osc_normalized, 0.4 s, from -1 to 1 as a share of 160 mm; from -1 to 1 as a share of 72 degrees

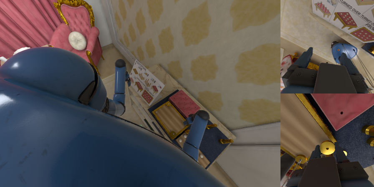R 464 -210 99, -1 -1 -100, 68 -74 0, 47. L 427 448 229, 0 0 -100, 0 -100 0, 94. Base. Camera 84 38 945, 40 27 -87, 57 -82 0

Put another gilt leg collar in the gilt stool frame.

[-0.004, 0.004, -0.030, 0.000, 0.000, 0.000, 0.12, 0.000, 0.000, 0.000, 0.000, 0.000, 0.000, -1.00, 0.000, 0.000, 0.000]
